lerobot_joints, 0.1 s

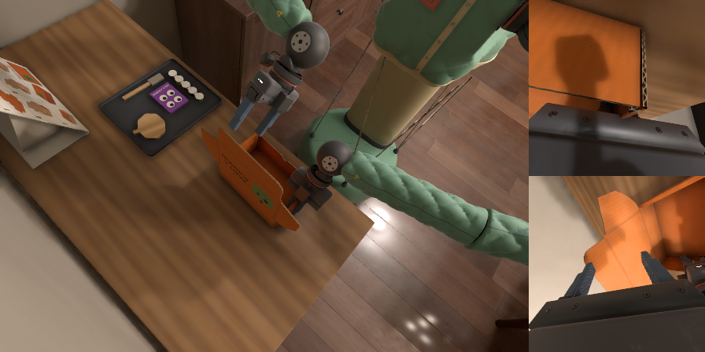R joints 105 44 -106 125 50 -77 16, 757 -128 262, 69 -5 -72, -68 28 -67, 82. L joints 73 36 -94 114 40 -77 83, 747 47 24, 53 -3 -85, 5 100 0, 10. Torso joints 622. Base. Camera 1078 120 866, -38 -21 -90, -67 74 11
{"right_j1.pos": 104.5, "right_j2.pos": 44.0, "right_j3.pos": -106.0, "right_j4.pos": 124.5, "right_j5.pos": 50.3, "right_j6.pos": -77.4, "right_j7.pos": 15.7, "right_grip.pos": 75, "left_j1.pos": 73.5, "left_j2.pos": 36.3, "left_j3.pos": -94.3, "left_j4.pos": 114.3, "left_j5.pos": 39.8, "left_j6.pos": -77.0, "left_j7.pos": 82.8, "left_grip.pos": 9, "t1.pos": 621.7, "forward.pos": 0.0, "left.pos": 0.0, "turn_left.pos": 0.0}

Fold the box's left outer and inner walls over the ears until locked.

{"right_j1.pos": 106.4, "right_j2.pos": 42.5, "right_j3.pos": -106.8, "right_j4.pos": 122.2, "right_j5.pos": 51.4, "right_j6.pos": -75.5, "right_j7.pos": 6.0, "right_grip.pos": 75, "left_j1.pos": 72.6, "left_j2.pos": 36.0, "left_j3.pos": -95.0, "left_j4.pos": 114.2, "left_j5.pos": 35.4, "left_j6.pos": -76.7, "left_j7.pos": 84.5, "left_grip.pos": 0, "t1.pos": 620.8, "forward.pos": 0.0, "left.pos": 0.0, "turn_left.pos": 0.0}
